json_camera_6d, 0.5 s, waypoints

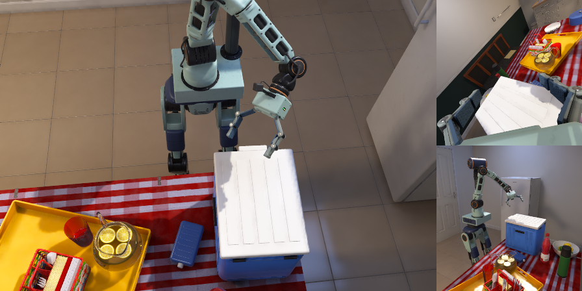R 88 5 1288, -50 87 -1, -71 -40 57, 138. Camera 1602, 2 -50 -86
{"arm": {"position": [0.088, 0.005, 1.288], "rotation": [-0.494, -0.294, -0.818, -0.714, -0.400, 0.575], "gripper": 0.138}}

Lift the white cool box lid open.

{"arm": {"position": [0.106, 0.009, 1.409], "rotation": [-0.887, -0.141, -0.439, -0.355, -0.399, 0.845], "gripper": 0.138}}
